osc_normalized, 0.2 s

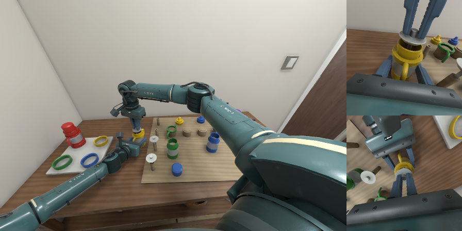R 593 -158 948, 0 1 -100, 84 55 1, 12. L 593 -157 865, 63 -72 -30, -76 -66 -1, 57. Base. Head -35 34. Camera 102 -51 1334, 68 -47 -56, -57 -82 0

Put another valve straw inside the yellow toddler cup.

[0.002, -0.008, -0.033, 0.000, 0.000, 0.000, 1.00, 0.000, 0.000, 0.000, 0.000, 0.000, 0.000, 0.13, 0.000, 0.000, 0.000, 0.000, 0.000]
